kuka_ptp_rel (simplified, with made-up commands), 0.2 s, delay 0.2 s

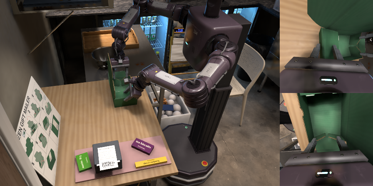R joints 97 37 -110 94 -69 8 57, 502 -148 82, 0 11 -99, 100 0 0, 69. L joints 82 44 -102 114 -42 -28 144, 503 44 81, 47 -36 -81, -13 -93 34, 42. Torso joints 777. Base. Camera 679 1021 955, -19 -73 -65, -97 23 3

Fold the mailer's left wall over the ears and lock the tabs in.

R: PTP_REL {A1 -0.08, A2 -0.22, A3 -0.04, A4 -0.47, A5 0.02, A6 0.18, A7 -0.23}
R: GRIP(70.1)
L: PTP_REL {A1 -0.73, A2 -5.86, A3 -0.40, A4 -4.01, A5 -6.26, A6 -4.07, A7 5.12}
L: GRIP(42.0)
